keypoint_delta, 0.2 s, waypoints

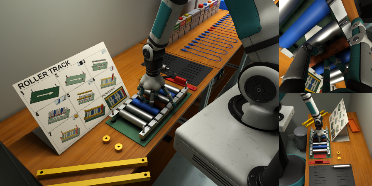R 51 620 716, 0 100 0, -61 0 -79, 24, tips 0 -21 144, 99 -32 140, 8 18 145, -7 18 144, -99 -32 140. Base. Camera 662, -1 63 78, 100 1 0

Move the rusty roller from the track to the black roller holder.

R500500499491499489509500512t500532477i495501503m492473482r506473483l507502504 B500500500
